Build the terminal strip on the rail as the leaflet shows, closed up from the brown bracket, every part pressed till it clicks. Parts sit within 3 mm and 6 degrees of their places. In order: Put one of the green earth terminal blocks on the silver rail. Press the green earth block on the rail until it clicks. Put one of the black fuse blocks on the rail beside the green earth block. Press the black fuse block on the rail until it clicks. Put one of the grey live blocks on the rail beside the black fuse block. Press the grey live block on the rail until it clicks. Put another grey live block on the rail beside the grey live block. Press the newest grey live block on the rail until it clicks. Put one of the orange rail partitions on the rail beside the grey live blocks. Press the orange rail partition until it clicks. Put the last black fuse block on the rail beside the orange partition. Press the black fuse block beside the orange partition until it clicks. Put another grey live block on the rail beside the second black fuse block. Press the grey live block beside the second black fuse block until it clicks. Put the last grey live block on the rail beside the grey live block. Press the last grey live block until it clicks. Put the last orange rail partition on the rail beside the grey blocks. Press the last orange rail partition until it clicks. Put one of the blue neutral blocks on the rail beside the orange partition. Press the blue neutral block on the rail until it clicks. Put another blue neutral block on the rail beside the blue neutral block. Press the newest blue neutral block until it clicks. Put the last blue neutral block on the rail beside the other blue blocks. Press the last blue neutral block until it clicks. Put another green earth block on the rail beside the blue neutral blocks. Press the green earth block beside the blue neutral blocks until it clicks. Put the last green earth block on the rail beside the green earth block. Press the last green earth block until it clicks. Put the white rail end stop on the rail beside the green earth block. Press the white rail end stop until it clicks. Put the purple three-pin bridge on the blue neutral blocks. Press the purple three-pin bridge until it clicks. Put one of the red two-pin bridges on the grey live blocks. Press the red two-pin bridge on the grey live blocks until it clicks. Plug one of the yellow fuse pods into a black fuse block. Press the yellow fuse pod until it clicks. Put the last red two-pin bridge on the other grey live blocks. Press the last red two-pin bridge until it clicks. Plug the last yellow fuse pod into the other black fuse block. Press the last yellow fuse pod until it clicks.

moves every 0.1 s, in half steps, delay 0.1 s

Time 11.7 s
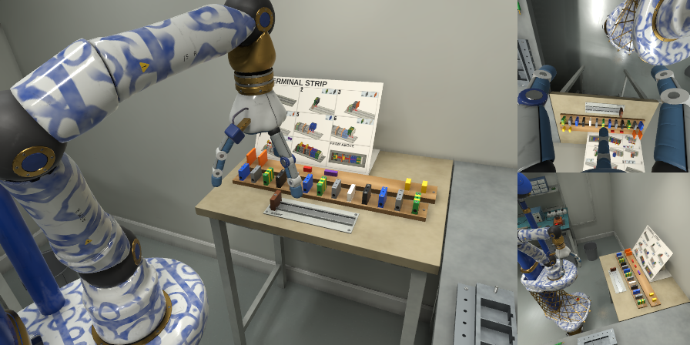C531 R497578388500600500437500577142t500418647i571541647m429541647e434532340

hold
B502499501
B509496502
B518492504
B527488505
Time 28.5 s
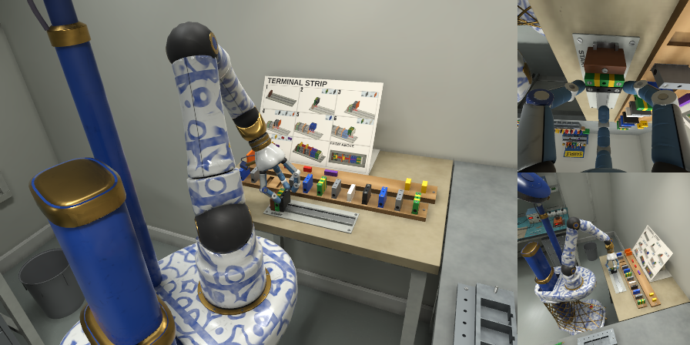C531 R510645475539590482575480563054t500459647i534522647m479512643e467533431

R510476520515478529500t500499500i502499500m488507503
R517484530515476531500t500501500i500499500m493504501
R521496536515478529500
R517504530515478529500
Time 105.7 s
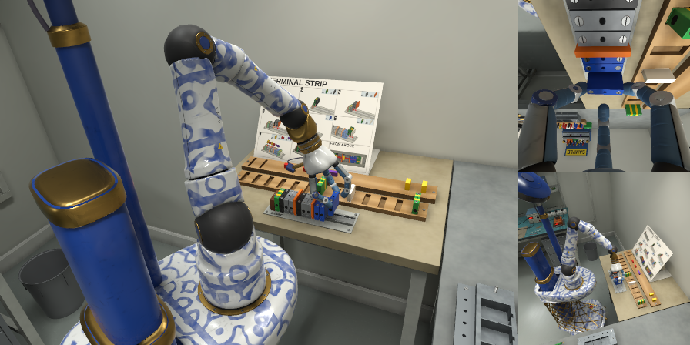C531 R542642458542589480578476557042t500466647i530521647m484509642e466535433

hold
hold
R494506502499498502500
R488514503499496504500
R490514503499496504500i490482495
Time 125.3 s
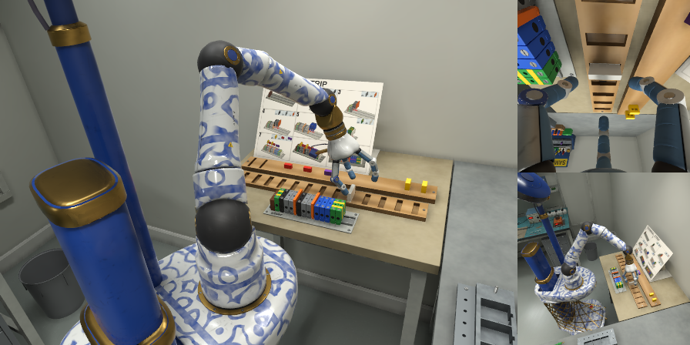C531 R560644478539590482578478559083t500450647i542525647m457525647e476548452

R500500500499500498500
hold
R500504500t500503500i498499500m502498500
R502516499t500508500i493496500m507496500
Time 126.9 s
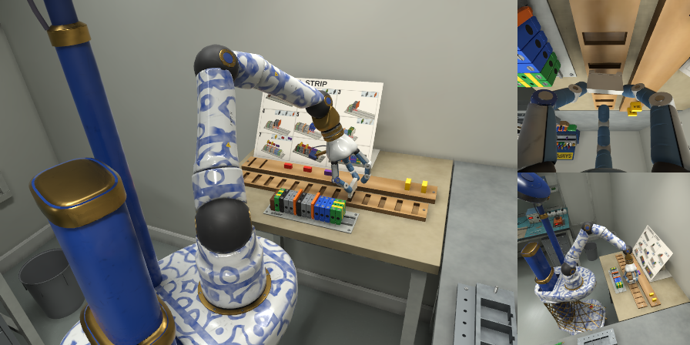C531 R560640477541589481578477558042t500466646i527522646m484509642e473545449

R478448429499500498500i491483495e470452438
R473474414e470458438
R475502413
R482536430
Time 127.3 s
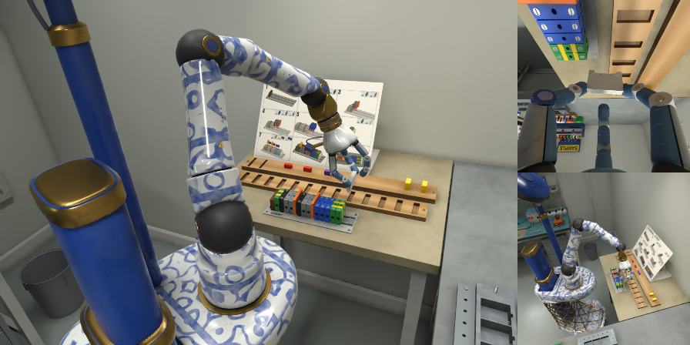C531 R556631464542589481578476558042t500466647i527522646m485509642e468537438

R487562454
R493562477i491483495
R497546490
R499524496
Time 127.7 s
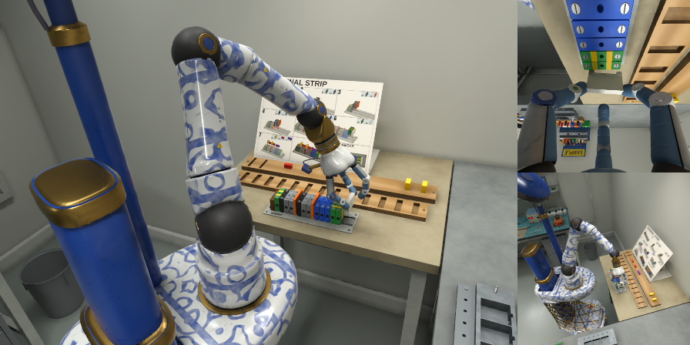C531 R553643453542589481578476558042t500466647i528521646m485509642e468538439

hold
R500500500500500500500i491482495
hold
R499500502
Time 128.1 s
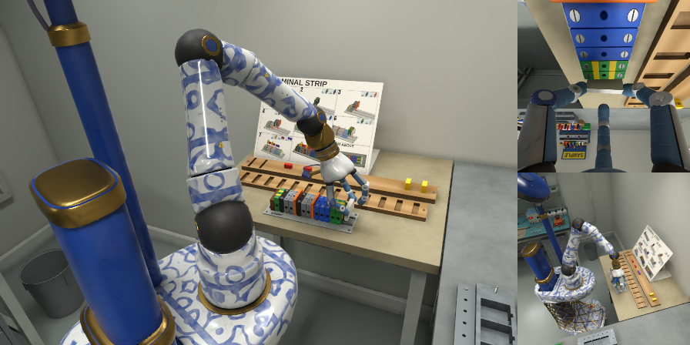C531 R553645453542589480578476558042t500466647i528521646m485509642e469538440

R493508504496498501500
R489514505492496502500
R491516505
R494512502496500501500
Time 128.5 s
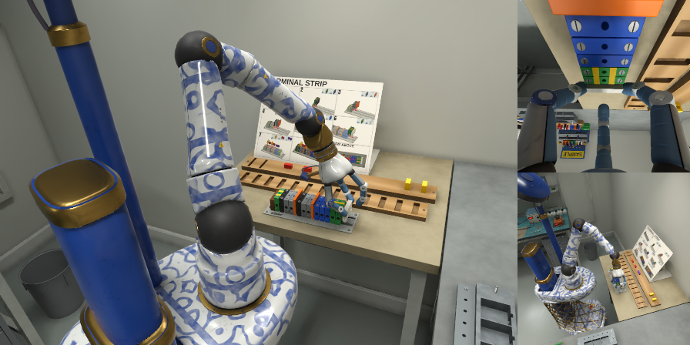C531 R551646454541588478577478560043t500465647i530520647m485509642e468540441

R496512501498500501500
R499512502
R500508500
hold
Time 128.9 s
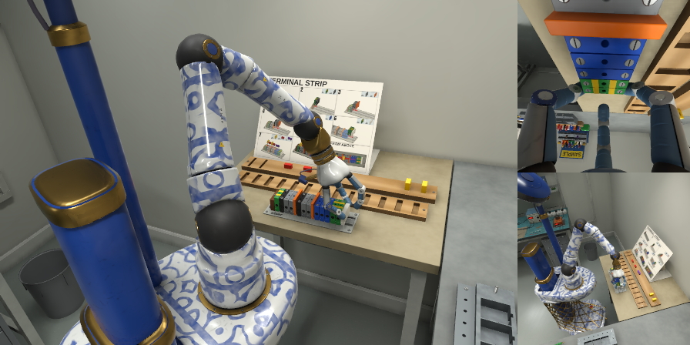C531 R551649454541588477577479560042t500465647i529520647m485509642e468541444

hold
R500500500t500506498i494493498
R500498500t500499500i499500500
R500498500i501500500m499501500
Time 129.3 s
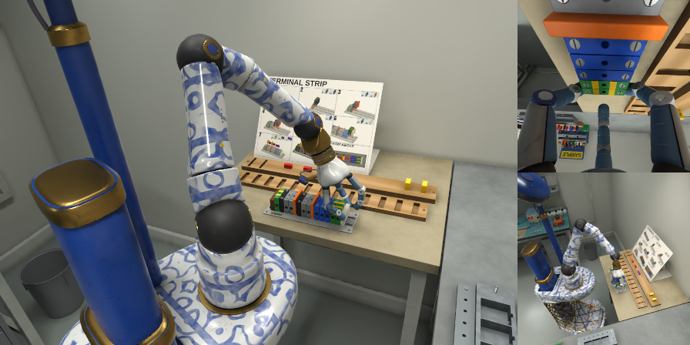C531 R550649454541588477577479560043t500465647i529521647m485509642e468541444

Rt500499500i502500500m498501500
Rt500498500i503500500m497502500
R500498500501498502500t500497500i503500500
R500490500505492509500t500492500i508502500m487508503
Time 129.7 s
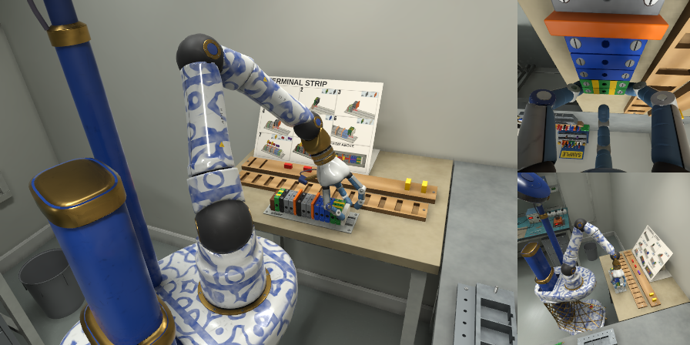C531 R550649454541588477577480560048t500463647i532522647m483510642e468541443

R501480504509484518500t500494500i506501500m484509504
R505470511513480525500t500497500i503500500m485509504
R510466522517478529500i500498500m490505502
R520478534517476529500t500501500m495503501
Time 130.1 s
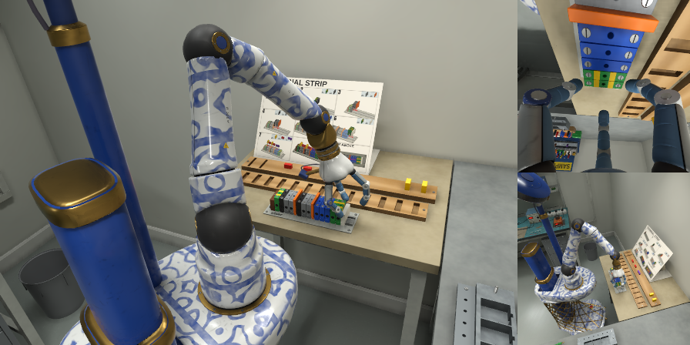C531 R551645455533594486573485567066t500457647i537523647m469518646e475535434

R524496539517476529500
R518512532517478529500
R510520520517478529500
R504526507511486518500m499500500
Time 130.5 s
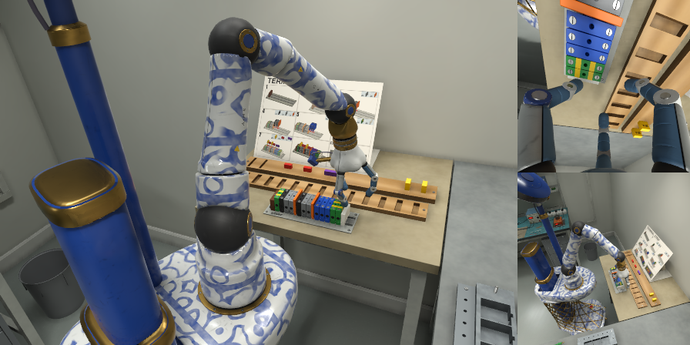C531 R554644463511599503562491578068t500457647i537521647m464521646e492534430

R501532502
R498530499501500502500
R498530501
hold
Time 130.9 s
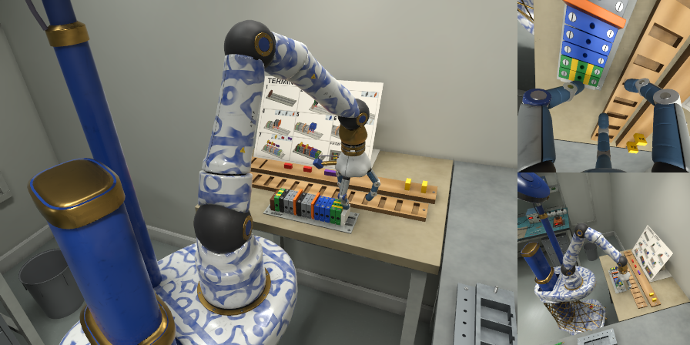C531 R554648463505600505559493581067t500460645i537521647m464521646e495535431

R499528504t500496503
hold
Rt500495503
R499520504t500499503i497498500m502499500
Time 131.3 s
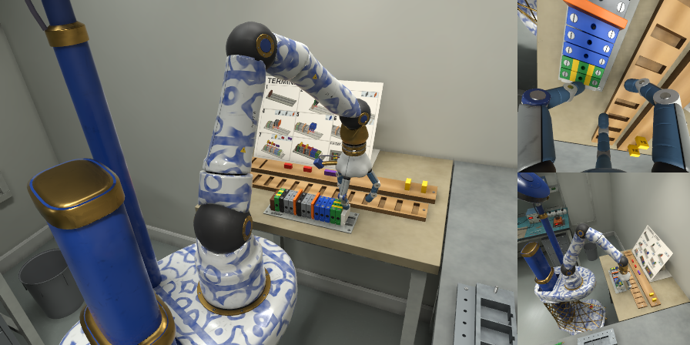C531 R554648463503600503559496581066t500461645i537521647m464521646e495536432

R498492509t500505502i493496500m507496500
R497466520507504494500t500510502i489494500m510494500e477486484
R494462552505512496500t500512500i490494500m510494500e475498507
R489476584502518499500t500504499i495497499m504498499
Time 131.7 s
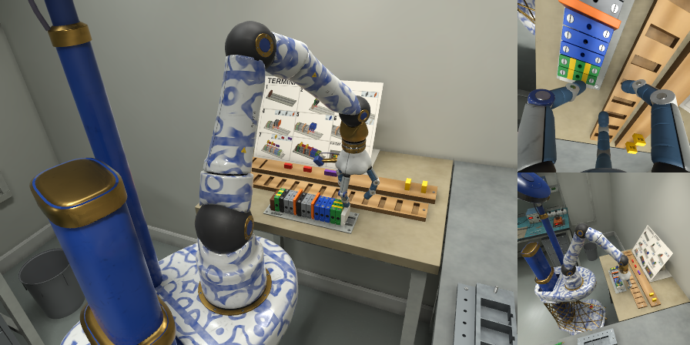C531 R554645465504600504559494580055t500464647i531518647m469518647e494535431

R487494601499522502500t500507498i490494497m510495497
R488498603497522503500t500502500i498499500m502499500
R489502605499522502500t500503500i497498500m502499500
R489508605499522502500t500506499i494496498m506497499
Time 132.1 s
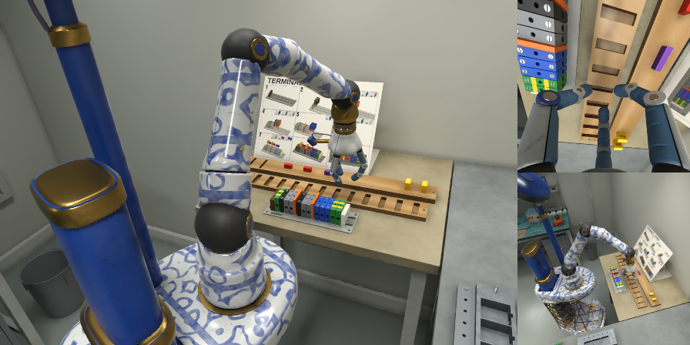C531 R551642487503600502572496570036t500473646i522513646m477513645e491544444

R489516599499520502500t500499501i502501501m499501501
R490524588499518502500
R495532562501514502500t500496501
R499532534500510500500
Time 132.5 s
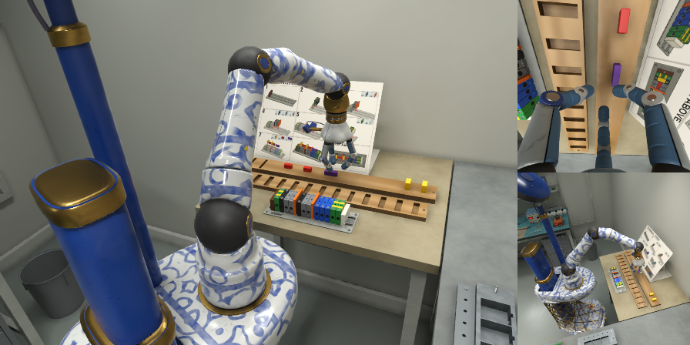C531 R549646508501600500581499559037t500473647i523513647m477513646e493556456

R499520511500506500500
R499508502
hold
R501500498502500499500
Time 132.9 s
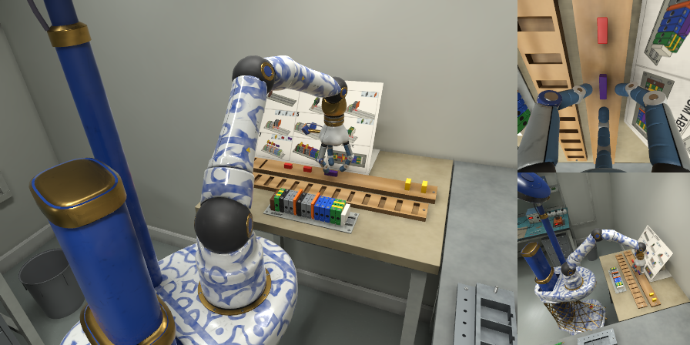C531 R549649510501600500583499556039t500472647i524514647m476514647e494558458

hold
hold
R500512500t500503500i497498500m502498500
R502524499t500505500i495497500m504497500
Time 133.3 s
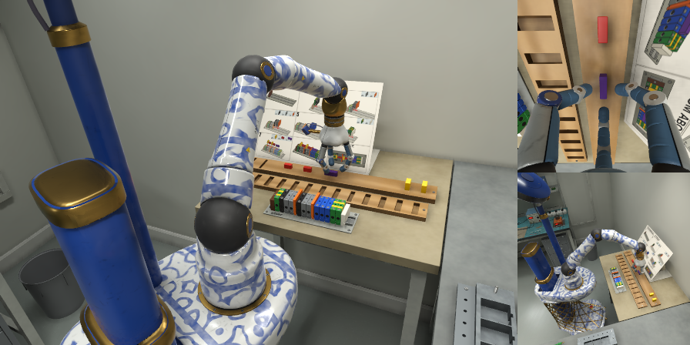C531 R549649510501600501583499556039t500472647i524514647m476514647e494557457

R501522498t500505500
R501512498t500505500i495497500m504498500
Rt500505500i495497500m504498500
R500502500t500505500i495497500m504498500
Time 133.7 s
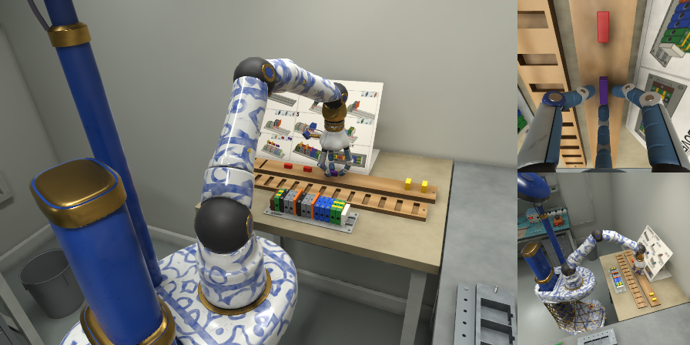C531 R549653510501600501583499556027t500478647i519511647m481511647e494559458

Rt500505500i495497500m504498500
Rt500505500i495497500m504498500
Rt500505500i495497500m504497500
R500496500t500505500i494497499m502499500
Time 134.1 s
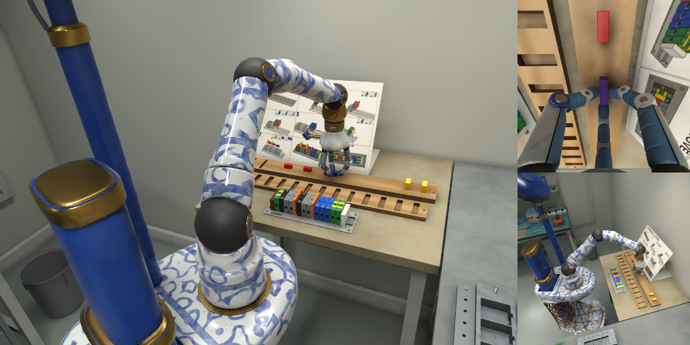C531 R549654510501600501583499556017t500484647i514508647m484509647e494559458

R500480500t500502499i496498498m503498499
R499458498t500505497i492495495m508496496
R495434483t500508495i489493492m512493493e482468480
R490422465i489493493
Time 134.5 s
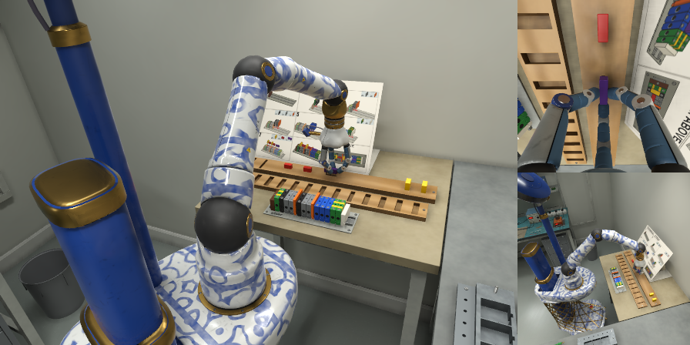C531 R549649510501600501583498556014t500485647i512507647m485508647e494557457

R482430438m511494494
R480450414
R476474401
R475488397
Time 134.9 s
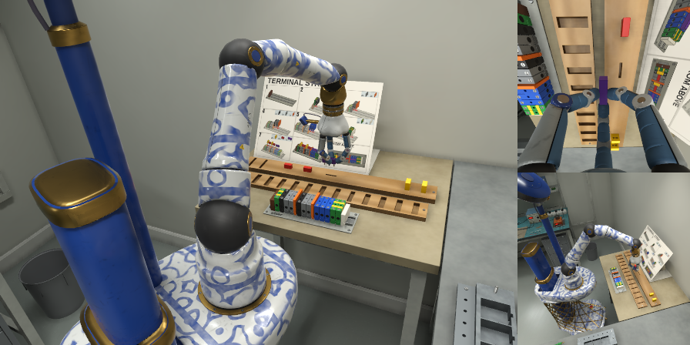C531 R546635498502600501583498556012t500486646i511506646m486508646e488545447

R474498395
R474502395
R475510399
R478518409
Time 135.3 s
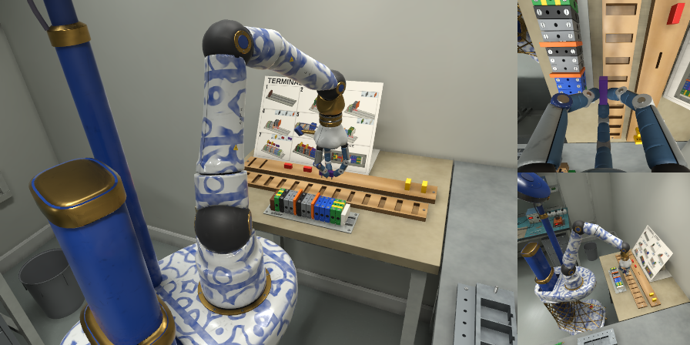C531 R540635473501600502583498555012t500486646i511506646m486508646e483531427

R485526434
R491528461
R498518484
R499506496
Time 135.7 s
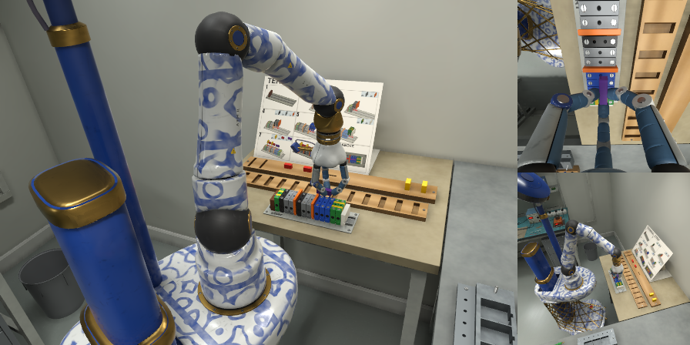C531 R537640461501600501583498555012t500486646i511506646m486508646e483529422

hold
R500500500
hold
R502504499501498504500
R502508499502498508500
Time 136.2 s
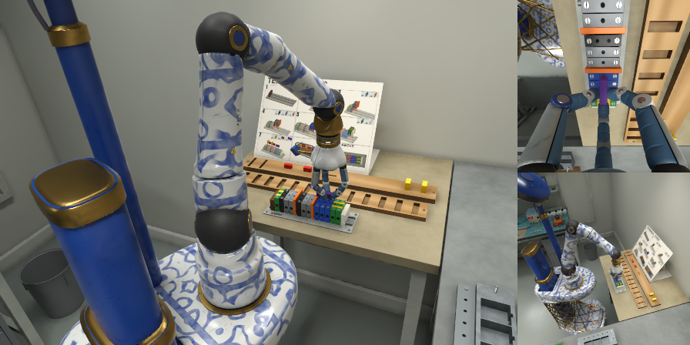C531 R537640461501600501583499556012t500486646i511506646m486508646e484530423

hold
R502502499
R500504500
R500510500
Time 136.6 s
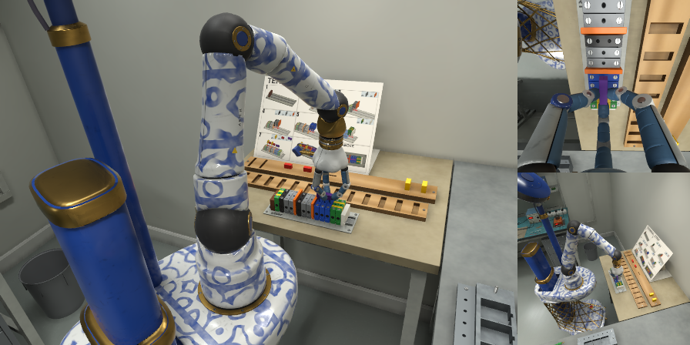C531 R537641460498600502583501556012t500486646i511506646m486508646e485530423

R500512500
R500498500
Rt500508496i490494495m509495496
R502500499
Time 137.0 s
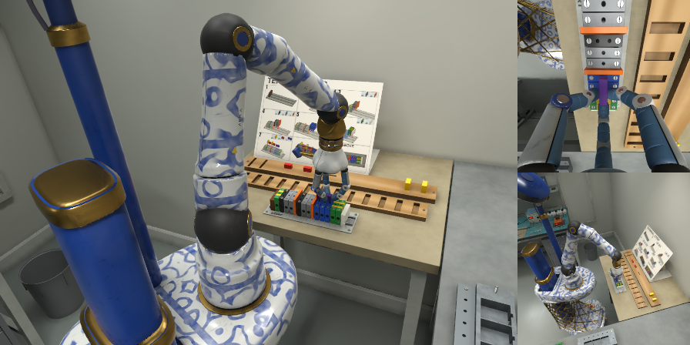C531 R537642461498600502583501556012t500486646i511506646m487507645e485530424

hold
hold
hold
hold
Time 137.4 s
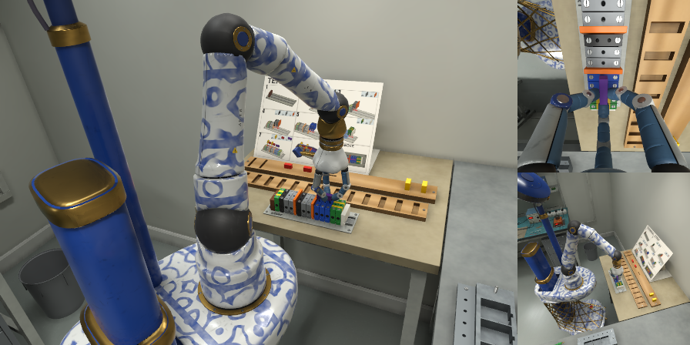C531 R537642461498600502583501556012t500486646i512506646m487508646e485530424

R500498500
R502496499502498501500
hold
hold
R500504500
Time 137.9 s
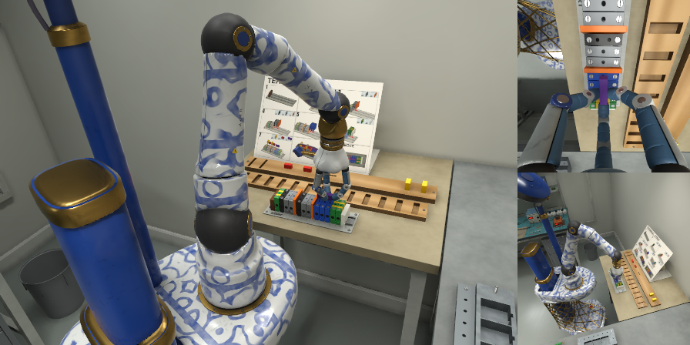C531 R538642460497600503582501557012t500486646i512506646m487508646e485530423

R500510500
R500512500
R500510500
R499510498i490492494
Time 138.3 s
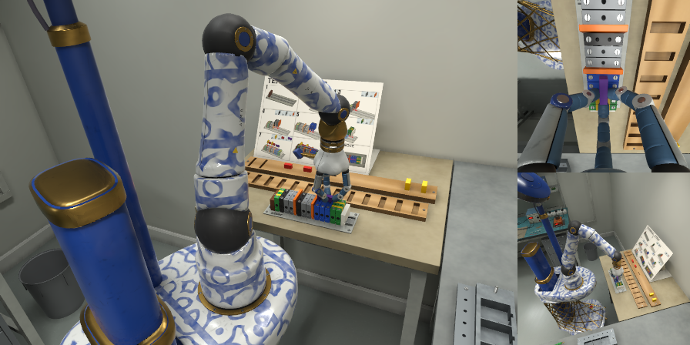C531 R538643460497600503582501557012t500486646i512506647m487507646e486531424

hold
R500502500
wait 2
R500500500t500506497i493495496m506497497
R500498500t500502499i498499499m502499499
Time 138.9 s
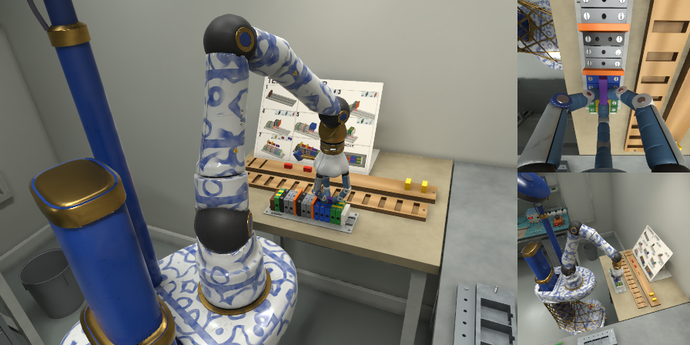C531 R538645460497600503582501557012t500486646i512506646m487507646e486531425

Rt500499500i501500500m499500500
R500498500t500499500i501501500m499501500
Rt500498500i501501500m498501500
R500498500t500498500i502501500m498501500
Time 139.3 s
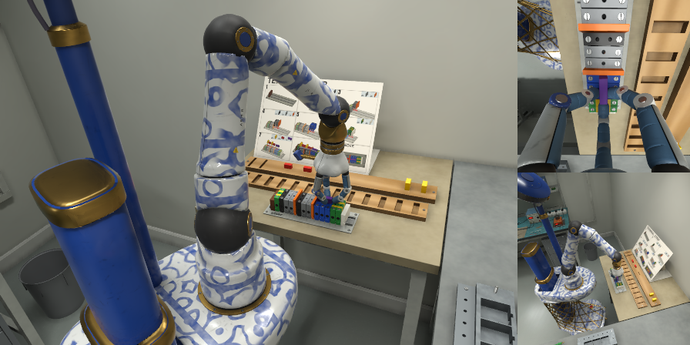C531 R538644460497600503582501557016t500484646i514507647m485508646e486531425

R500488500t500494500i507504500m495503500
R501476504499498498500t500488500i511507499m490506500
R506470519499484496500t500488500i511507499m489506500
R512474534497470497500i508505500m492505501
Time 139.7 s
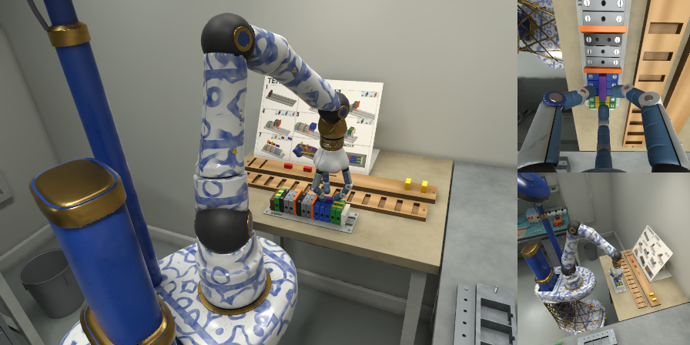C531 R538640462499600502579500561037t500473646i522513646m477513646e485530423

R512490536497466497500t500496500
R510506526499472496500
R504520513499484496500
R501528504
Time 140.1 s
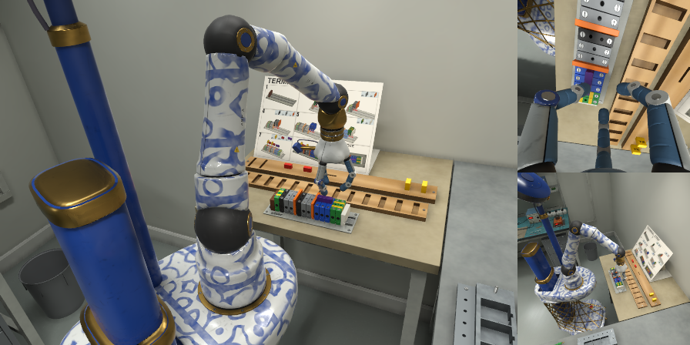C531 R540640467501600500567499575045t500469646i526515647m473516647e486532427

R500528500
R502528499
R502526501t500498503
Rt500497503
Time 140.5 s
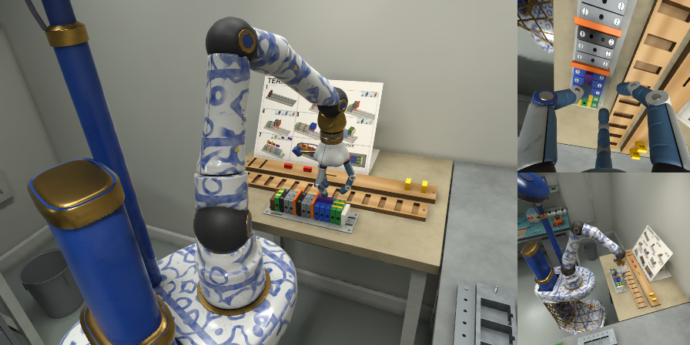C531 R540642467500600499566501575044t500471644i527515647m473516647e487533429

Rt500496504
R503524503t500496504
R503520503i498499500m503498500
R502496506505498496500t500500503i496498500m504497500
